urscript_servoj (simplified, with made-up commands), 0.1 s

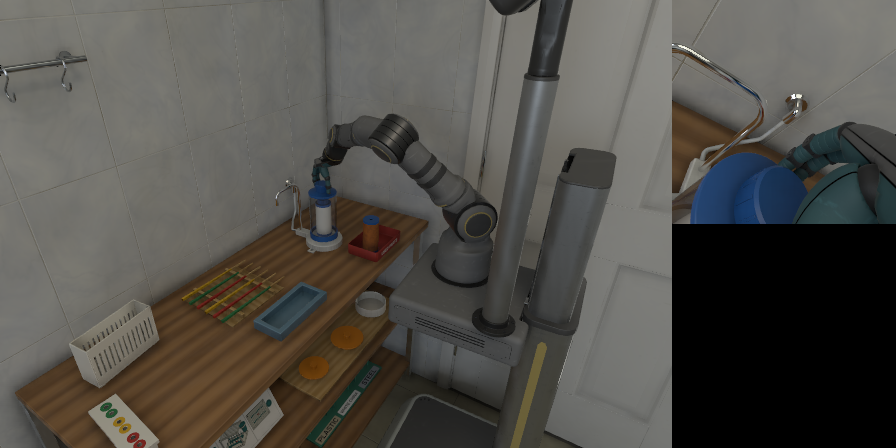R joints -39 42 -70 99 56 35 -22, 561 -127 206, -1 1 -100, 88 -47 -1, 64, tips 13 1 104, 18 77 105, 4 77 106. Torso joints 570. Base. Camera -167 954 783, 47 -74 -48, -85 -52 -2
servoj([-0.6807, 0.7347, -1.2135, 1.7198, 0.9756, 0.6172, -0.3885])
rq_move(54)
set_thumb([0.013, 0.001, 0.104])
set_index([0.018, 0.077, 0.105])
set_middle([0.004, 0.077, 0.106])
set_torso([0.570])
set_base([0.000, 0.000, 0.0000])

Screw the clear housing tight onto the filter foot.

servoj([-0.3567, 0.5723, -0.9116, 1.6762, 1.1439, 0.7392, -1.1458])
set_index([0.018, 0.078, 0.106])
set_base([0.000, 0.000, 0.0002])
